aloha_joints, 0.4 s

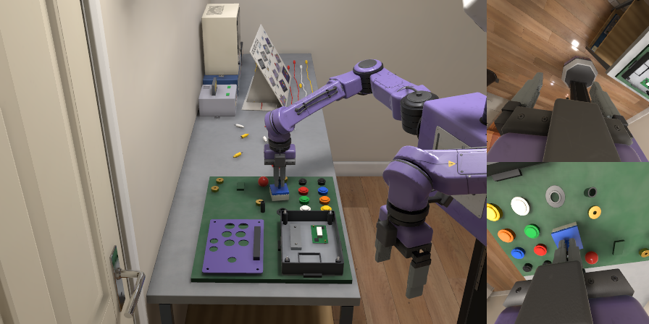R joints 78 98 89 112 -66 -92 -27, 382 -483 75, 0 0 -100, 94 -35 0, 8. L joints 162 42 30 112 -18 -93 65, 439 242 307, 0 0 -100, 0 -100 0, 94. Torso joints 744. Base. Camera 939 897 982, -27 -83 -49, -95 32 -2
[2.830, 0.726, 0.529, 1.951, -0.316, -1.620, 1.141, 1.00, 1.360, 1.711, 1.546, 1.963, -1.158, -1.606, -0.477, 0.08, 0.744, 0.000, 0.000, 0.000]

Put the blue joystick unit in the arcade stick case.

[2.828, 0.726, 0.529, 1.949, -0.316, -1.620, 1.139, 1.00, 1.429, 1.624, 1.643, 2.119, -1.028, -1.823, -0.110, 0.00, 0.744, 0.000, 0.000, 0.000]
